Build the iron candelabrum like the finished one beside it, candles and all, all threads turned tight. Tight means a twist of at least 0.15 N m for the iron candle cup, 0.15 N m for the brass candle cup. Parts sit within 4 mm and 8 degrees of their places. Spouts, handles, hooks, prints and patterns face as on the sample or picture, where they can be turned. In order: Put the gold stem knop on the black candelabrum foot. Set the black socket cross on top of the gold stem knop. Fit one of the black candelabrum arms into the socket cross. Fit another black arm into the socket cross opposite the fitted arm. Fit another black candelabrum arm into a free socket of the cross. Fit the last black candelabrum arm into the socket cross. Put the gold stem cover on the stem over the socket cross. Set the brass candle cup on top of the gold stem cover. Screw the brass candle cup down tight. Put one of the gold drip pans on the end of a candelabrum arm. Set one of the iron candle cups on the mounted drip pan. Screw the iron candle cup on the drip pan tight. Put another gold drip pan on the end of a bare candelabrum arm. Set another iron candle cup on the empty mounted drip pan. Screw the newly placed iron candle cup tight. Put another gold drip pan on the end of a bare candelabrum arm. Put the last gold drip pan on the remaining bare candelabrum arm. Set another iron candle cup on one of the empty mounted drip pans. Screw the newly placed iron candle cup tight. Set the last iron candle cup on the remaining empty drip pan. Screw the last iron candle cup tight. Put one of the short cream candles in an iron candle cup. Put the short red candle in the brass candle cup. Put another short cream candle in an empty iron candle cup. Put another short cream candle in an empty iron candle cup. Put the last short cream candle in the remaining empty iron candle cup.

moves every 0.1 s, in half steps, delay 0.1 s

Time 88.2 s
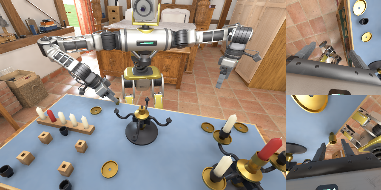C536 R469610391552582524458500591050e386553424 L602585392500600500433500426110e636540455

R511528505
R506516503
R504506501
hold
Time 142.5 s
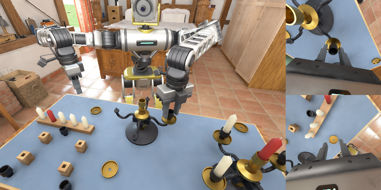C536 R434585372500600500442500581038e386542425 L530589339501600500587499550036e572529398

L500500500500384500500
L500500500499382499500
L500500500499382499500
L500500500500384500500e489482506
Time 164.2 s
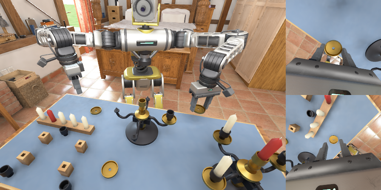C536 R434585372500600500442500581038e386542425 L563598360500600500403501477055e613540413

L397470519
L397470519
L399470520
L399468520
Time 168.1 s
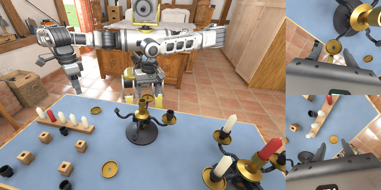C536 R433584372500600500440500580050e386542425 L511592372500600499403500477067e578533398

R478494441500458500500 L573464513500486500500
R474502426500448500500 L594478517500484500500e584484533
R471510417500442500500 L604492518501482499500e592492540
R469528419499444501500 L605498519501480499500e592502545
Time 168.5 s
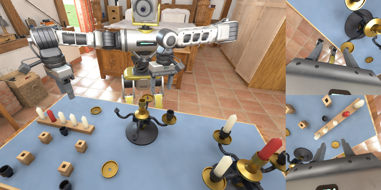C536 R428582357501600501416500555050e390539418 L528585376500600499406499467067e592529403

R472548427499450501500 L605500519501480499500e588506553
R479568447499462501500 L605500519501480499500e585512558
R486578465499474501500 L605500519500480500500e580514564
R494574480500484500500 L607500521500480500500e574516570
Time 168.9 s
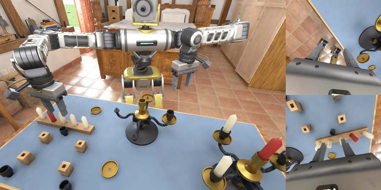C536 R423594343500600501403500524050e396541410 L551585381500600500412500452067e612531415

R497562492 L607500521501480499500e567516574
R499542499 L604500521501480499500
R500524500 L604500521501480499500
R500512500 L605500519500480500500
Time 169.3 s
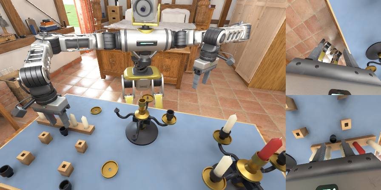C536 R423606341500600501402500519050e397545407 L575585386500600500421500439067e627535432

L604500518500482500500
L593500518501484499500
L577500515501486499500
L554500510501490499500
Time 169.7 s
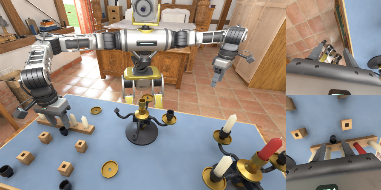C536 R423607341500600501402500519050e397545407 L596585391500600500429500429067e635541449

L531500505501494499500
L513500501
L503500500499498499500
hold
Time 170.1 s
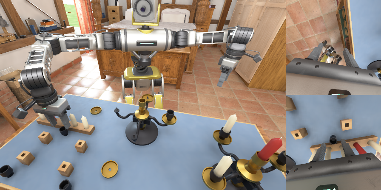C536 R423606341500600501402500519050e397545407 L603585392500600501432500426067e636543454

L500498500500500500500
hold
R500502500
R500512500
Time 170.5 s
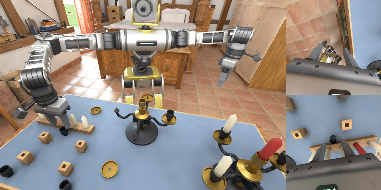C536 R423606341500600501402500519050e397545407 L603584392500600500433500426067e636543454

R500524500
R500532500499498501500
R500534500
R500528500
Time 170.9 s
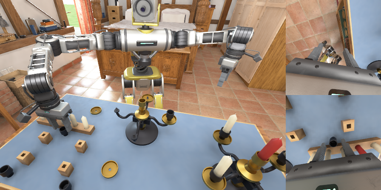C536 R423612341500600500402500518050e397547407 L603584392500600500433500426067e636543454

R500518500
hold
R500502500
R500500500499500499460
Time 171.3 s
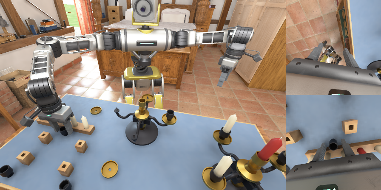C536 R423615341500600500402500518050e397549407 L603584392500600500433500426067e636543454

R500500500499500499460
R500500500500500500460
R500500500500500500490
R500500500500500500490
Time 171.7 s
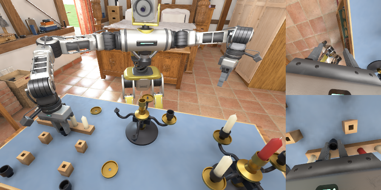C536 R423615341500600499402500518026e396549407 L603584392500600500433500426067e636543454

R500500500500500500490
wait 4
R500480500
R501456499e500478503
R506430500500496500500
R508410500500488500500
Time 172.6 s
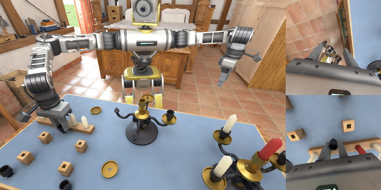C536 R423611341500600499402500518026e396546408 L602584392500600500433500426067e636543454

R518402501500476500500
R531402499501462501500
R548412499501440501500
R562426498500422500500e529466475
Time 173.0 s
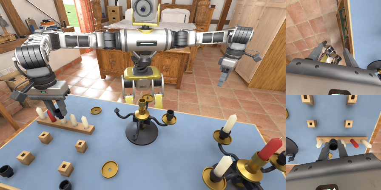C536 R427590341500600499400500500026e398540407 L602584392500600500433500426067e636543454

R569450499500412500500e529470478
R574470501500406500500
R575488499501404499500
R576500501503404500500
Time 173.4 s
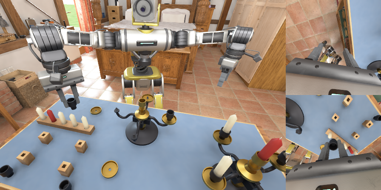C536 R444577341500600499427500432026e404534402 L603584392500600500433500426067e636543454

R574502506500402500500e529494478
R571502512499402499500
R570502516500404500500 L499500501
R570504519500404500500
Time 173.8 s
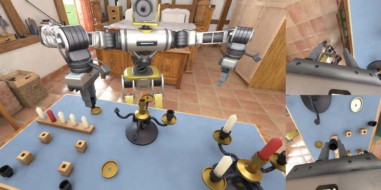C536 R461578344500600500493500400026e411534397 L603584392500600500433500426067e636543454

R567504522500404500500e525502482
R566504526500404500500e526498484
R566502529501404499500e525500485
R566502532501402499500e529500484
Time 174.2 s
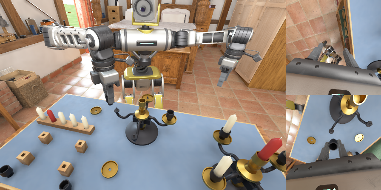C536 R476579349500600500563500422026e417534392 L602585392500600500433500426067e636543454

R565504533500402500500e528500485
R563504535500404500500
R563502538500404500500
R563502538500404500500
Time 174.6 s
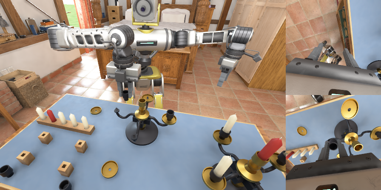C536 R490580358500600500599500486026e424535389 L602585392500600500433500426067e636543454

R562502539500404500500e538498486
R558504541501408499500
R549502535501422499500
R539502529500438500500
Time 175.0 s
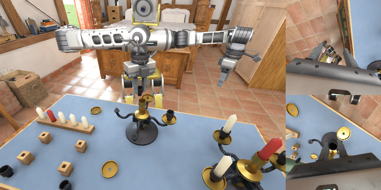C536 R503580367500600500584500554026e433535386 L602585392500600500433500426067e636543454

R527500518500458500500
R514500511500476500500
R506500505500490500500
hold
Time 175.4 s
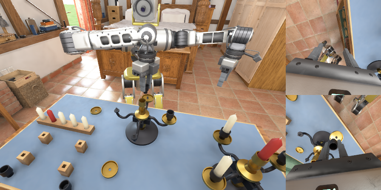C536 R508580370500600500566500575026e438536384 L602585392500600500433500426067e636543454

hold
R500500500500500500500
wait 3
R506508503
R511514505
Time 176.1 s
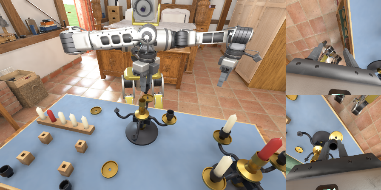C536 R508581371500600500565500576026e438536384 L602585392500600500433500426067e636543454

R511514505
R509510505
R504512504
R501514501
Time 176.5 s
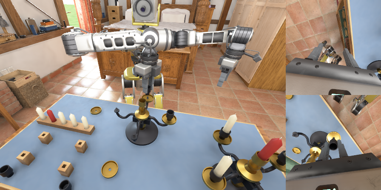C536 R510584372500600500565500576026e440538383 L602585392500600500433500426067e636543454

R500516500e500500500
R499518499
R499516499
R500514500
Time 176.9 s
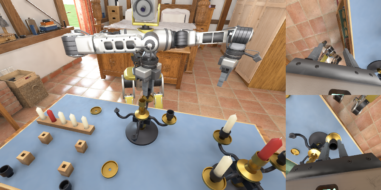C536 R510587372500600500565500576026e439539383 L602585392500600500433500426067e636543454

R500510500501500501500
R500502500
hold
hold
R500500500500548500500
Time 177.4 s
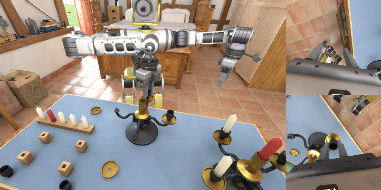C536 R510589372500600500565500576026e440540383 L602585392500600500433500426067e636543454

R500500500500596500500
R500500500500612500500e500486503
R500500500500612500500
R500500500500612500500
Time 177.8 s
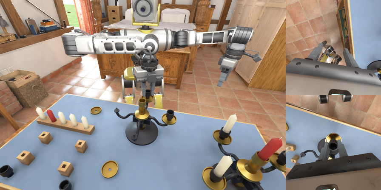C536 R510589372500600500598500517026e439538383 L602585392500600500433500426067e636543454

R500500500500612500500e500484503
R500500500500614500500
R500500500499614501500
R500500500499612501500e502484504
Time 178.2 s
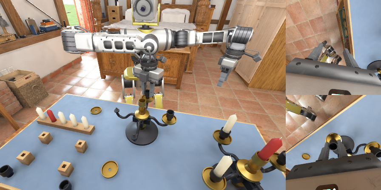C536 R510589372500600500584500445026e439535384 L602584392500600500433500426067e636543454

R501500499500612500500
R501500499500614500500e504482504
R501500499499614501500
R501500499499612501500
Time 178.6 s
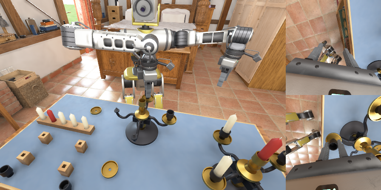C536 R510589372500600500501500400026e439532385 L602584392500600500433500426067e636543454

R501500499500612500500e503480506
R501500499500614500500
R500500497499614501500
R500500497499614501500e504478507
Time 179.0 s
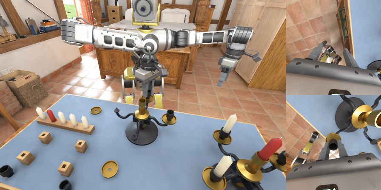C536 R510589372500600501432500426026e440528386 L602584392500600500433500426067e636543454

R500500497500614500500
R500500497499612501500e506476508
R500500497499612501500
R499500499499614501500
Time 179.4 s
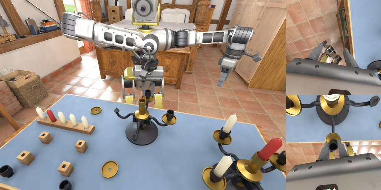C536 R511589372500600500401500514026e441524387 L602585392500600500433500426067e636543454

R499500499499614501500e509474511
R497500497500612500500
R497498497500606500500e510474512
R499500499500566503500
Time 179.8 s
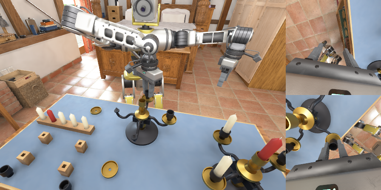C536 R511589372501600500446500584026e442519390 L602585392500600500433500426067e636543454

R499500499500522503500
hold
hold
R499500499500450500510
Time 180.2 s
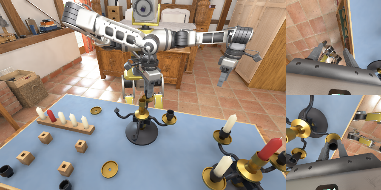C536 R511589372500600500464500593026e443516391 L602585392500600500433500426067e636543454

R499500499500400500500
R497500500500384500500e491524489
R499500501500384500500
R500500500500384500500
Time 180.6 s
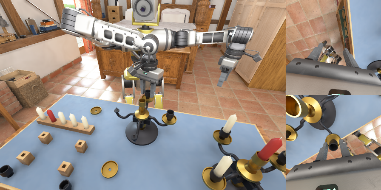C536 R510589372500600500412500547036e441520389 L602584392500600500433500426067e636543454

R500502500501384501500e497522492
R500502500501384501500
R501500501500384500500e497518494
R500500500500384500500
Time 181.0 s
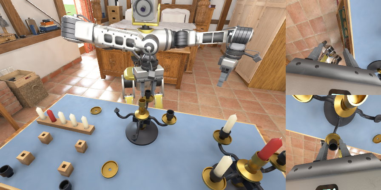C536 R510589372500600500408500461036e440526387 L602585392500600500433500426067e636543454

R500500500500384500500
R500500500501384499500e497516494
R500500500501382499500
R500500500500382500500
